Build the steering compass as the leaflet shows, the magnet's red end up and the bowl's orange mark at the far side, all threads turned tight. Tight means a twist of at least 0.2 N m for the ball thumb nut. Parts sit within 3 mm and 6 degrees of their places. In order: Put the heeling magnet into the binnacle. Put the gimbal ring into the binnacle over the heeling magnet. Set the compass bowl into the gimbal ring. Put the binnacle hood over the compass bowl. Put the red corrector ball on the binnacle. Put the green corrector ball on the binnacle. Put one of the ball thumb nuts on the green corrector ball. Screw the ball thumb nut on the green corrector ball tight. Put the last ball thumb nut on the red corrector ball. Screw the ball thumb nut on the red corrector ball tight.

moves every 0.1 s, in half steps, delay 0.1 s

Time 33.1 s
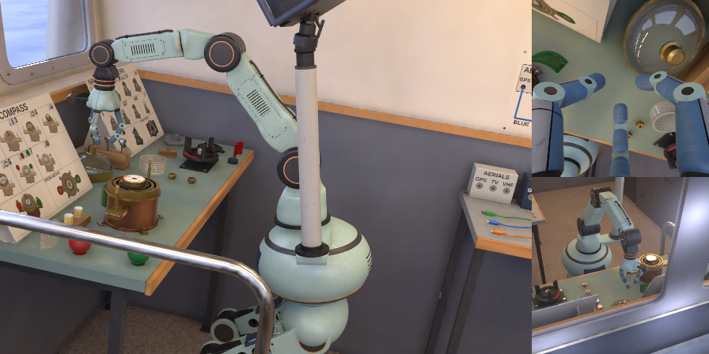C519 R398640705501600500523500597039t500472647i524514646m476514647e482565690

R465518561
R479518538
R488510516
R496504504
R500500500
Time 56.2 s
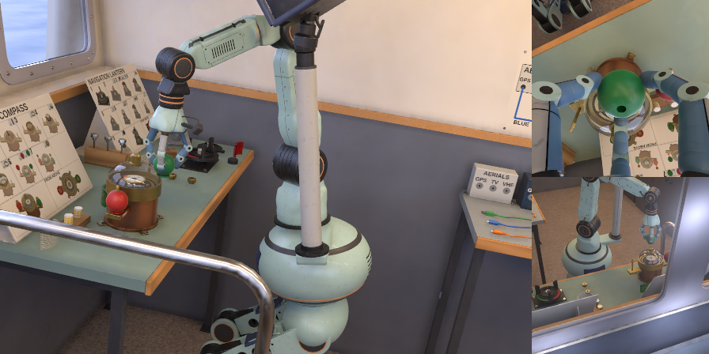C519 R456627631499600499414498449047t500469646i528516646m474516646e525541679

R464488609502432500500
R458496607502434500500
R458504599502442500500
R462508589502450500500
R471514567502468500500i478489491m519488492
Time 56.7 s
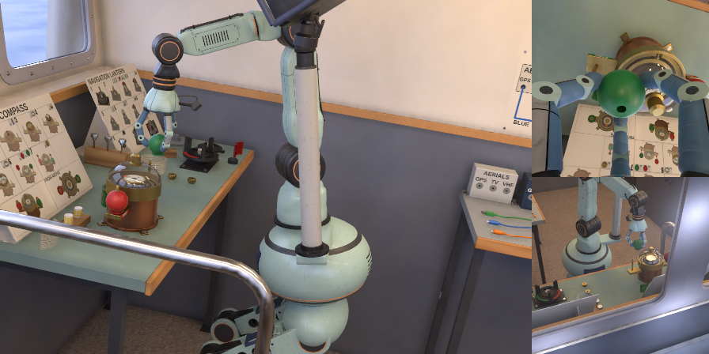C519 R447624659499600498457498410047t500469646i528516646m474516646e528541681

R483516540
R490510520
hold
hold
hold
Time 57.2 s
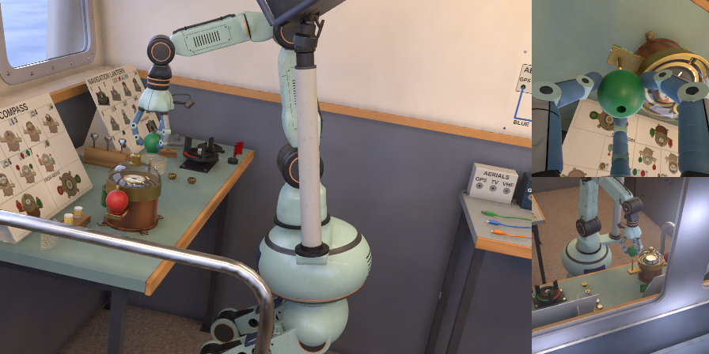C519 R442627669500600499470499405047t500469646i528517646m473515646e525541681

R498510500
R494522502
R494524502
R496522502
R498522500
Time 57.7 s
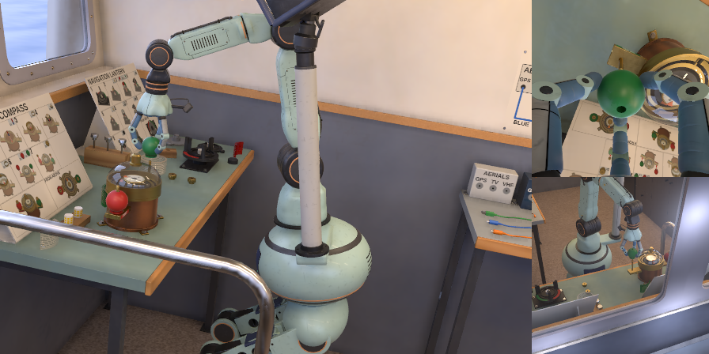C519 R441631669500600499470499405047t500469646i528517646m473515646e523542681

R500524500
R500534500
R500548500
R500556500
R502558500
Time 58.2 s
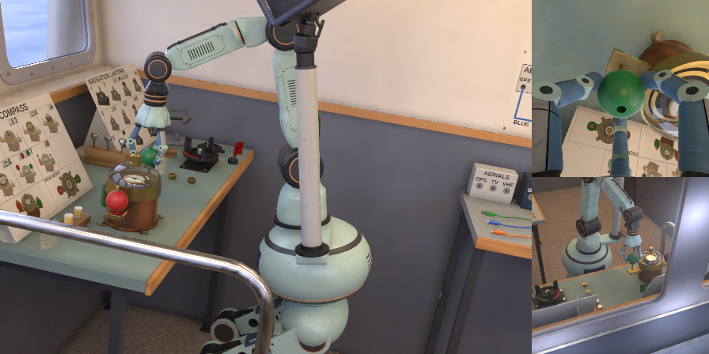C519 R441640669500600499470499405047t500469646i528517646m473515646e520543680

R500546500
R500532500
R500516500
R500504500
hold
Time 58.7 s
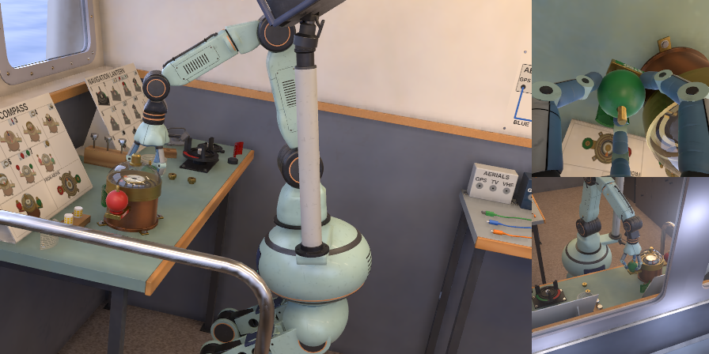C519 R441651669499600499470499405047t500469646i528517646m473515646e515544680

hold
R500502500t500508497i489493496m510494496
Rt500501500i499500500m501500500
Rt500498500i502501500m498501500
Rt500496500i503502500m496502500
Rt500493500i505503500m494504500
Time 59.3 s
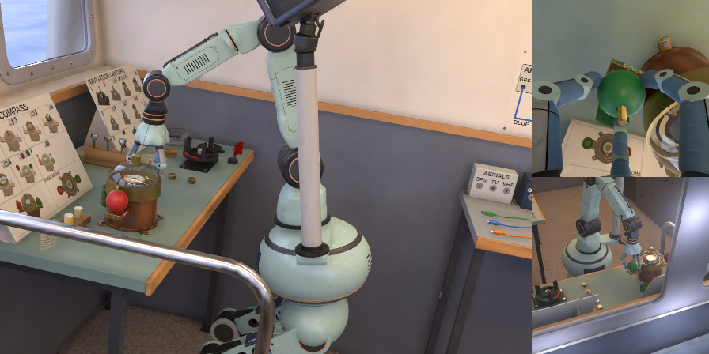C519 R441651669499600499470499405050t500468646i529517647m472516646e515544680

Rt500493500i506503500m494504500
Rt500496500i503501500m496502500
hold
hold
hold
R500476500
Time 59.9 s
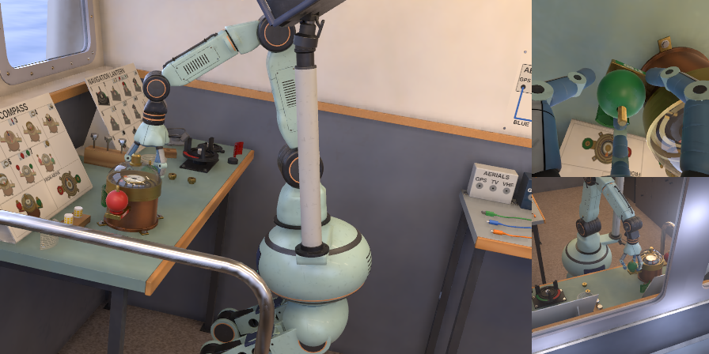C519 R441651669499600499470499405063t500460646i534520646m466520646e515544680

R500454506500498500500t500506500i495497500m505497500
R505444532500496500500t500501500i498499500m502499500
R509452564500494500500t500507499i491495498m509495498
R514482588500492500500t500505500i496498500m504498500
R518512604500490500500t500504500i496498500
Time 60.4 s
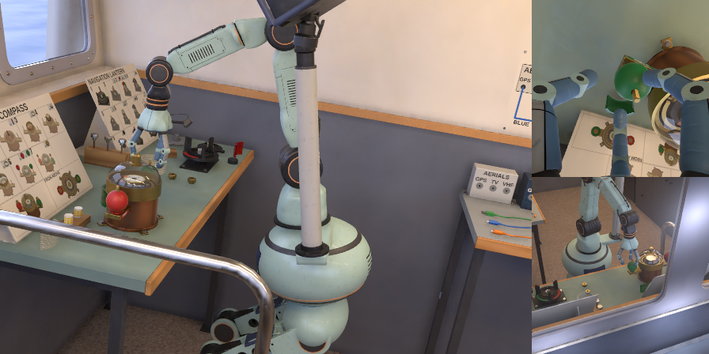C519 R442641676499600499473499404056t500464646i531518646m469518646e521542681

R518530606500490500500t500503501i498499501m502499501
R518534610502490500500t500501500i499500500m500500501
R516532608502490500500t500507498i491495497m509495497
R518534610502490498500t500502500i498499500m502499500
R518534608502490498500t500505499i494496498m507496498
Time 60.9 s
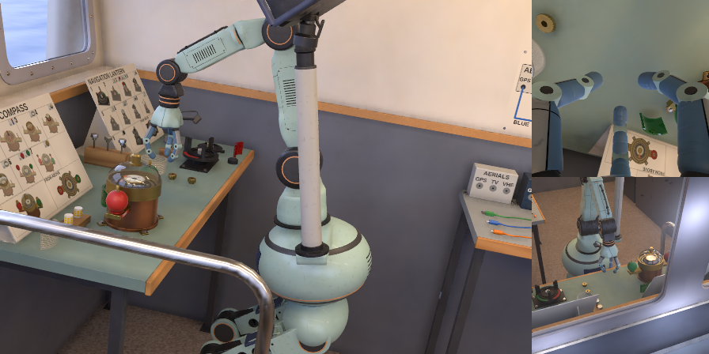C519 R447648707499600498483498402040t500472646i523514645m476514645e518543685

R518534606502492500500t500498501i503501501m498501501
R516540596502492500500t500499501i502501501m498501501
R514546584502492500500
R507544552
R503538524
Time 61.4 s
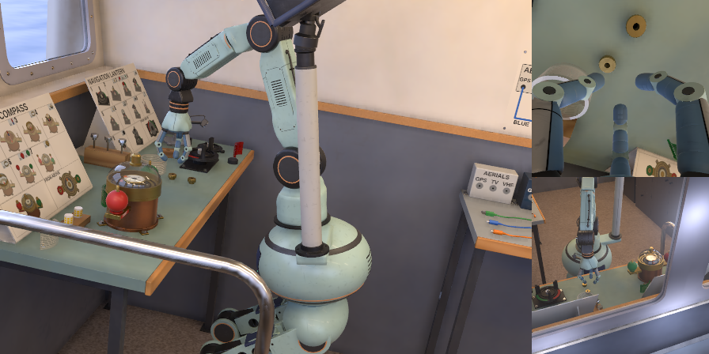C519 R451657731499600498490498401041t500471647i524514646m476514646e511547692

R502522506
hold
hold
R500502500
R498506500
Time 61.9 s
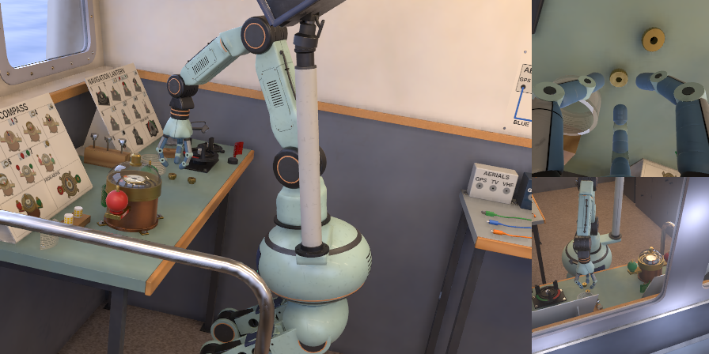C519 R451662734499600499490499400041t500471647i524514646m475514646e508548694

R496522500
R492540500
R494548500
R498542500
R500524500
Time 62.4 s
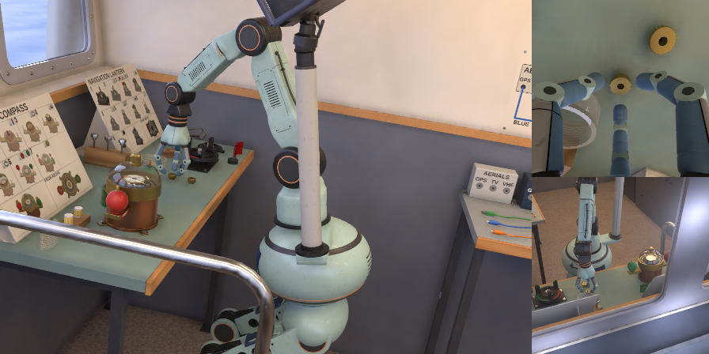C519 R450670734500600499490499400041t500471647i524514646m475514646e504551697

R500508498
hold
R500500500t500506500i496498500m504498500
hold
Rt500506500m504498500
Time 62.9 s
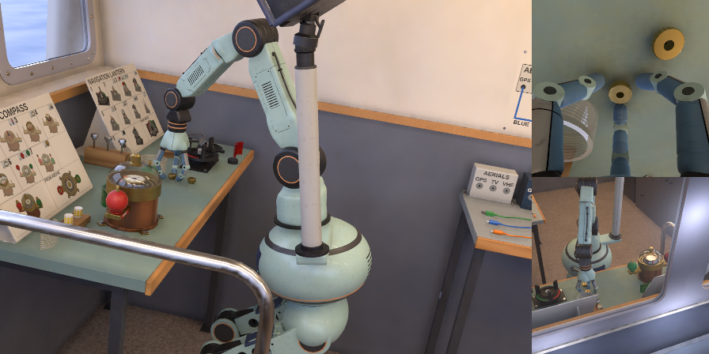C519 R450673734499600499490499400040t500472647i524514646m476514646e502552698

Rt500506500i496498500m504498500
Rt500505500i497498500m504498500
Rt500506500i497498500m504498500
Rt500506499i496498500m504498500
Rt500500499i499499500m504498500
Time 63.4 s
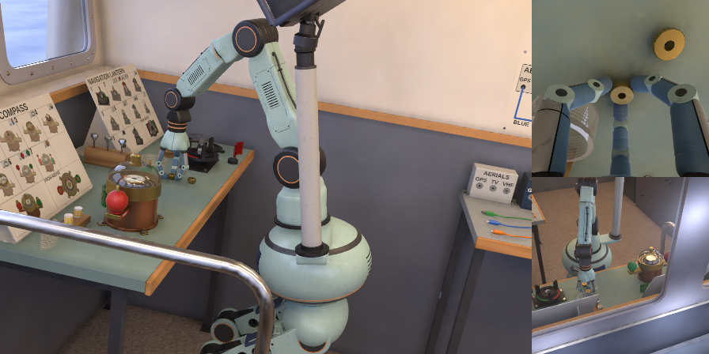C519 R450673734499600499490499400026t500481647i519511646m482511646e502552698

Rt500503499i498498499m502498499
Rt500507497i493495496m507495496
Rt500511496i488493494m511493494
Rt500509496i490494495m509495495
Ri491495496
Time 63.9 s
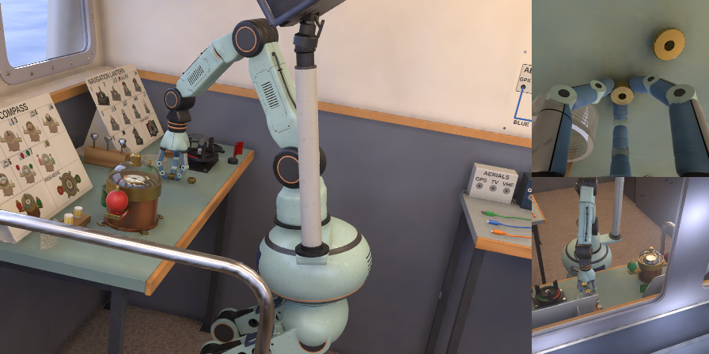C519 R450673734499600499490499400022t500483647i518510646m484510646e502552698

Rm508495496
hold
hold
R500480492
R498458482500494500500
R493444454500474500500
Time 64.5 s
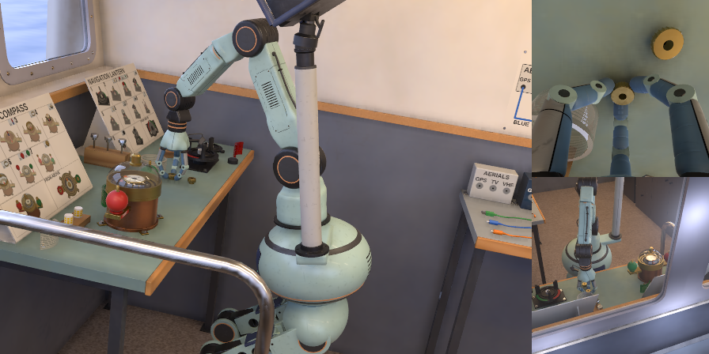C519 R450671734499600499490499400022t500484646i518511646m484510646e503551697

R488440430500452500500
R486436412500440500500
R488440408500436500500i489494495m510493495
R488442408498434500500t500510495i488493494m511493494
R486442406498434498500t500511495i487492493m512492493
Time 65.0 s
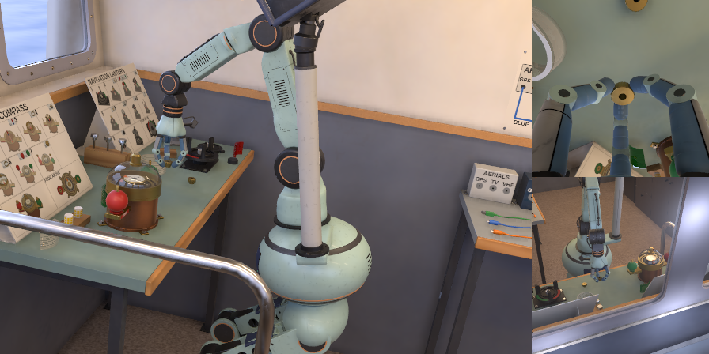C519 R447655715499600500533500406022t500484646i518511646m484510646e514545687

R486442404498436498500
R484442402498434500500m512492494
R484444404498434500500
R486446404498436498500
R486450408498440498500
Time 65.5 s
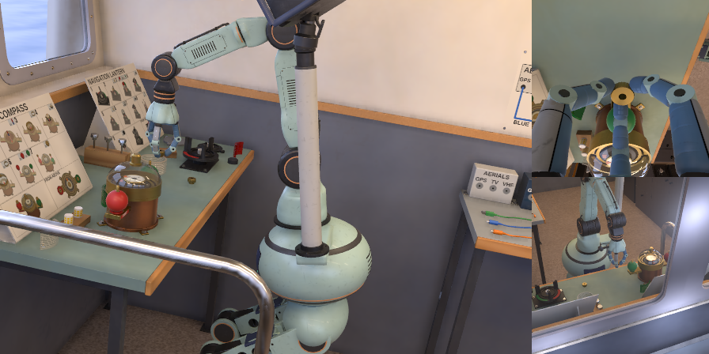C519 R444640689500600500581500442021t500484646i517510646m484510646e522542682

R486458416498446500500
R491476438498466500500
R493490458
R496498480
hold
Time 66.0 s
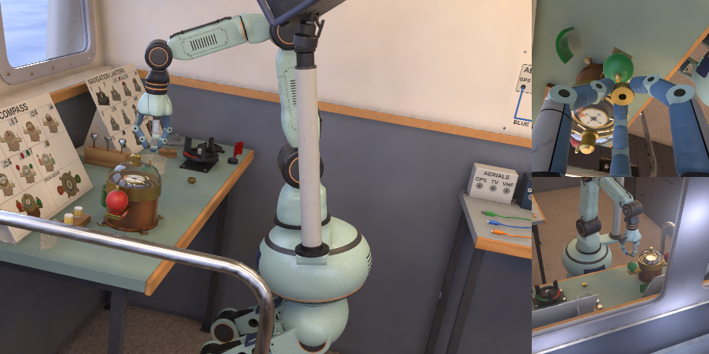C519 R441631670501600500597499477021t500484646i517510646m484510646e523542681

R500500500498500500500
hold
hold
R498512500500488500500
R498524498500476500500
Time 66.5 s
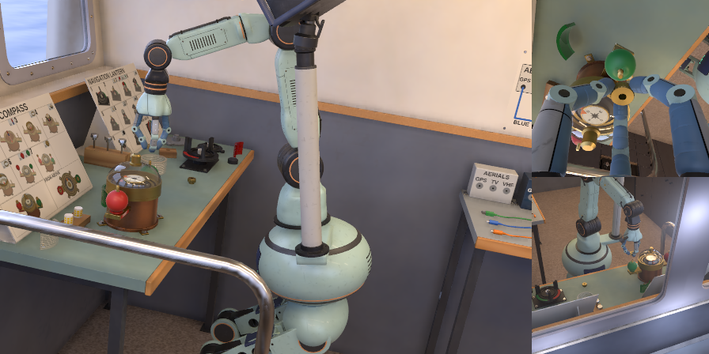C519 R441631669501600499597499477021t500484646i517510646m484510646e522542681

R498526498500478500500
R500524500500484500500
R500520500
R500518500
R500516500
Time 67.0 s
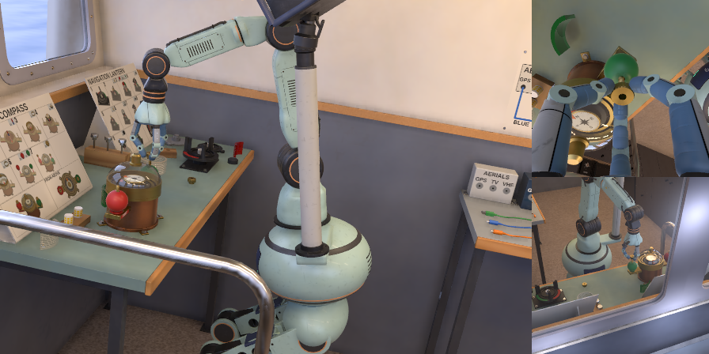C519 R441637669501600499600499492021t500484646i517510646m484510646e520543680

R500514500
R500512500
R500512500
R500508500
R500502500500498500500
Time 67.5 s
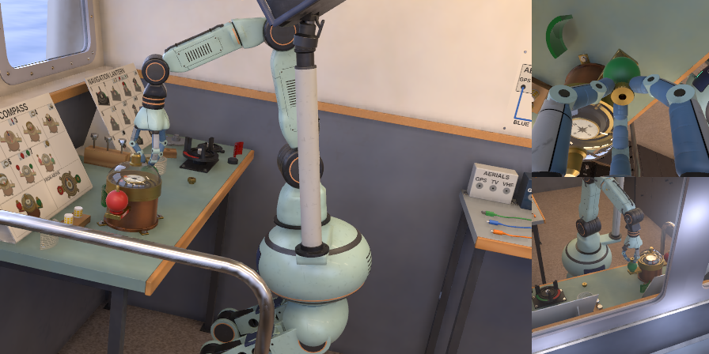C519 R441641669501600499600499492021t500484646i517510646m484510646e518543680

hold
hold
R500502500500528500500
R500502500500558500500
R502502502500588500500
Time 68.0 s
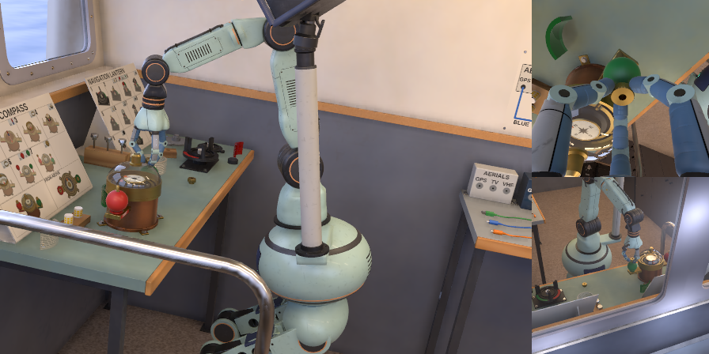C519 R441641669501600499599499485021t500484646i517510646m484510646e518543680

R502502502500608500500
R502502502500618500500
R502502500502620500500
R502502500502622500500
R502502500500620500500
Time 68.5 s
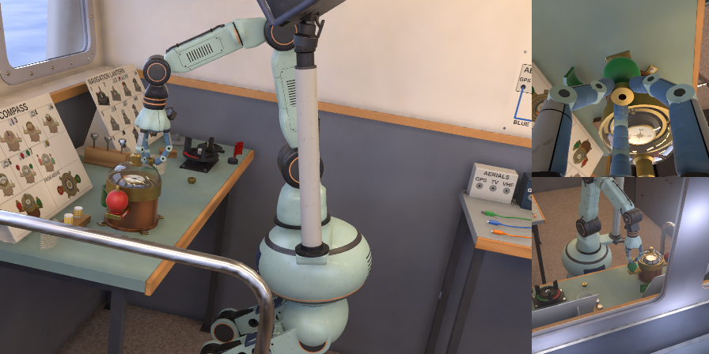C519 R441641669500600499544499410021t500484646i518510646m484510646e519543680

R502502500500622500500
R502502498500622500500
R502502498500622500500
R502502498500622500500
R502502498502620500500i486494494
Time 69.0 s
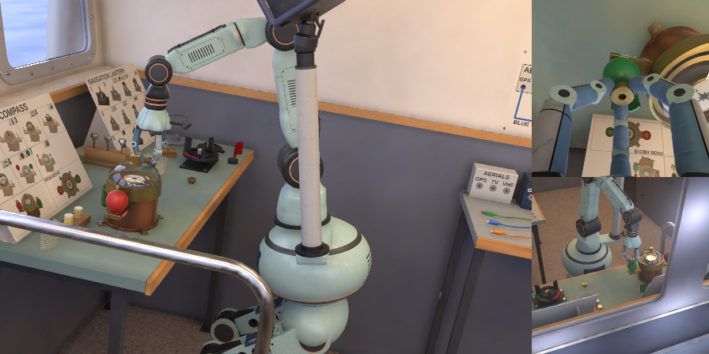C519 R441641669499600499438499422021t500484646i518510646m484510646e520543680

R500502496502620502500
R500502496500622502500
R500502498500618502500
R498502498500618500500
R498502498500618500500
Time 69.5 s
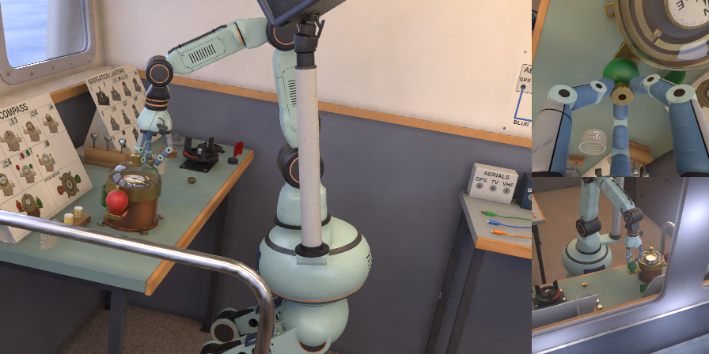C519 R442641669499600501405499533021t500484646i517510646m484510646e520543680

R498502498500620500500
R498502498500618502500
R498502500500620502500
R498502500500622500500
R496502500502620500500
